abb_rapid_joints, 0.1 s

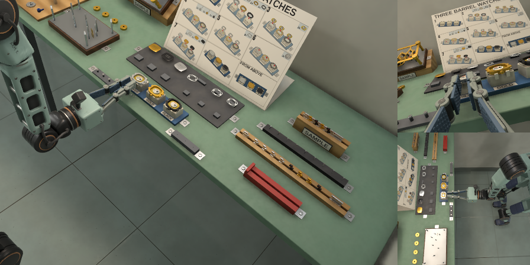R joints -22 74 -4 112 22 -95 6, 648 106 866, 100 -1 1, -1 -100 0, 13. Torso joints 371. Base. Camera 177 -503 1616, 51 36 -78, 67 -73 11
MoveAbsJ [-22.1,73.7,-4.1,112.1,21.6,-94.5,5.8], vmax, fine, tool0;
g_MoveTo 13.0;
Set_torso [370.9];
Set_base [0.0,0.0,0.0];

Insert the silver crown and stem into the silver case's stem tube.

MoveAbsJ [-21.9,71.6,-3.7,113.2,21.7,-91.5,5.1], vmax, fine, tool0;
